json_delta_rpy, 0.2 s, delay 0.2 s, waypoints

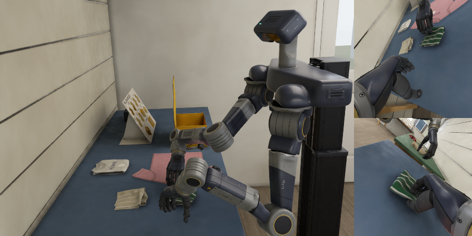R 433 -88 29, 3 27 -96, 9 96 28, 21, tips 15 28 124, 21 65 125, 4 65 126, -13 65 122, -28 67 109. L 436 201 92, 3 -5 -100, -57 82 -5, 65, tips 15 -7 124, 21 -86 125, 4 -87 125, -13 -87 122, -28 -89 109. Base. Camera 403 1216 728, 2 -96 -29, -100 -1 -4

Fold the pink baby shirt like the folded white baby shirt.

{"right": {"position": {"x": 0.0, "y": -4.0, "z": 0.0}, "rotation": {"roll": -2.9, "pitch": 0.5, "yaw": -0.5}, "grip": 0.35, "thumb": {"thumb_x": -0.1, "thumb_y": -6.7, "thumb_z": 0.0}, "index": {"index_x": 0.0, "index_y": 7.1, "index_z": 0.1}, "middle": {"middle_x": 0.0, "middle_y": 7.3, "middle_z": -0.7}, "ring": {"ring_x": 0.0, "ring_y": 7.3, "ring_z": 0.0}, "little": {"little_x": 0.0, "little_y": 7.3, "little_z": 0.0}}, "left": {"position": {"x": -0.2, "y": 0.1, "z": 0.0}, "rotation": {"roll": 0.1, "pitch": 0.1, "yaw": 0.3}, "thumb": {"thumb_x": -0.1, "thumb_y": 0.0, "thumb_z": 0.0}, "index": {"index_x": 0.0, "index_y": 0.2, "index_z": 0.0}, "middle": {"middle_x": 0.0, "middle_y": 0.2, "middle_z": 0.0}, "ring": {"ring_x": 0.0, "ring_y": 0.2, "ring_z": 0.0}}, "base": {"forward": -0.2, "left": 0.0, "turn_left": 0.0}}
